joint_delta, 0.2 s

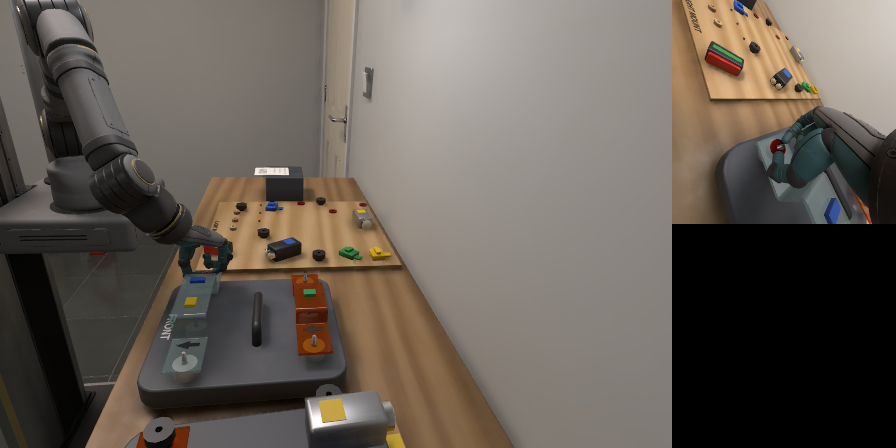R joints 65 35 7 99 42 55 -117, 360 -303 57, 0 0 -100, 86 50 0, 8, tips 14 24 91, 15 52 92, 5 38 54. Torso joints 578. Base. Camera 478 -911 424, 14 90 -40, 99 -14 5

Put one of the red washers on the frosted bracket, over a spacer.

R500500500500500499500492t500505498i500496498m500500500 B500500500
